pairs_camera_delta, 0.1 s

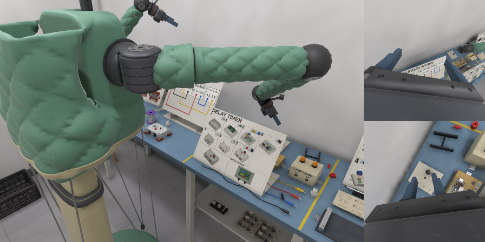R 540 0 1361, 59 72 38, -4 49 -87, 37. L -49 -586 1422, 83 31 46, 23 55 -80, 110. Base. Camera 840, -1 -87 -49

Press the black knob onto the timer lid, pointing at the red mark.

R: position x=+13 y=+42 z=+20 rotation rx=+0.2 ry=+2.8 rz=+1.4 | L: position x=+0 y=+0 z=+0 rotation rx=+0.0 ry=+0.0 rz=-0.1 | base forward=+0 left=+0 turn_left=+0.0
